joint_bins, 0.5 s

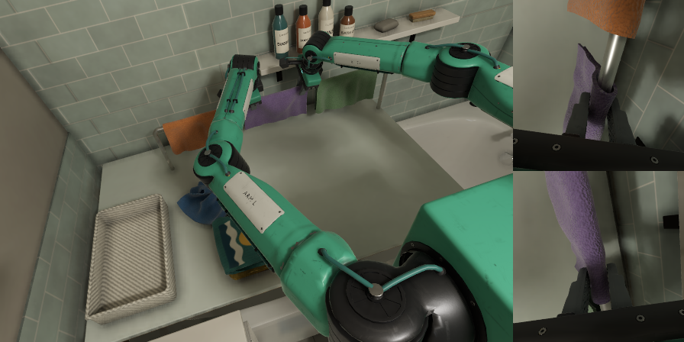R joints 91 -3 -98 33 -96 63 -49, 875 17 205, 43 9 -90, 90 -5 43, 22. L joints 81 20 -71 49 67 -71 -62, 880 204 198, 42 -9 -90, 91 3 42, 22. Torso joints 696. Base. Camera 4 368 820, 66 -10 -74, -29 -95 -13

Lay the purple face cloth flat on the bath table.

130 131 128 135 127 130 132 45 129 131 129 134 128 125 131 45 128 128 128 128
